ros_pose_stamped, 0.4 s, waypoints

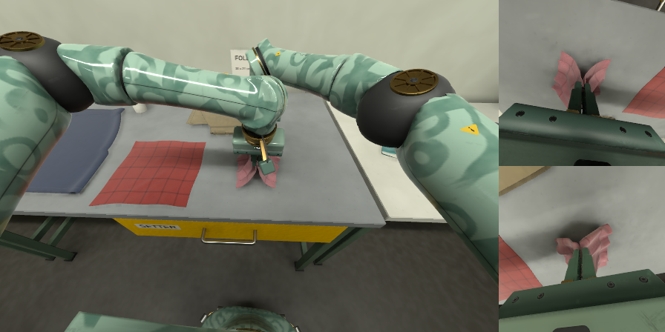R 604 17 936, -8 0 -100, 1 -100 0, 4. L 499 16 937, 25 1 -97, -2 100 0, 4. Base. Head 6 49. Camera 185 7 1276, 66 7 -75, 10 -100 0
right_pose: {position: {x: 0.6040, y: 0.0170, z: 0.9361}, orientation: {x: 0.999, y: 0.004, z: -0.040, w: 0.001}}
right_gripper: {position: 0.0041}
left_pose: {position: {x: 0.4990, y: 0.0163, z: 0.9370}, orientation: {x: -0.009, y: 0.992, z: 0.002, w: 0.124}}
left_gripper: {position: 0.0041}
base: {forward: 0.0000, left: 0.0000, turn_left: 0.000}
head: {pan: 0.098, tilt: 0.849}

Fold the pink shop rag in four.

right_pose: {position: {x: 0.5783, y: 0.0305, z: 0.9762}, orientation: {x: 0.999, y: 0.004, z: -0.042, w: 0.001}}
right_gripper: {position: 0.0062}
left_pose: {position: {x: 0.4740, y: 0.0309, z: 0.9781}, orientation: {x: -0.009, y: 0.992, z: 0.003, w: 0.123}}
left_gripper: {position: 0.0000}
base: {forward: 0.0000, left: 0.0001, turn_left: 0.000}
